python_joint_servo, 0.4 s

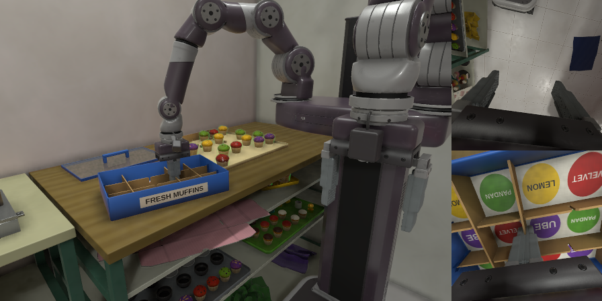R joints 32 38 37 85 -1 19 74, 384 -395 32, 0 0 -100, 96 -28 0, 2. L joints -2 32 12 101 0 36 2, 466 175 172, 0 0 -100, 0 100 0, 94. Torso joints 746. Base. Camera 849 275 358, -69 -66 -28, -69 72 -2
right.servo_j([0.565, 0.668, 0.647, 1.489, -0.012, 0.337, 1.297])
right.gripper.move(0.002)
left.servo_j([-0.034, 0.553, 0.204, 1.756, -0.002, 0.628, 0.035])
left.gripper.move(0.094)
torso.move(0.746)
base.move(0.000, 0.000, 0.000)

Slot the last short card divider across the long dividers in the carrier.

right.servo_j([0.564, 0.669, 0.646, 1.488, -0.013, 0.340, 1.299])
right.gripper.move(0.060)
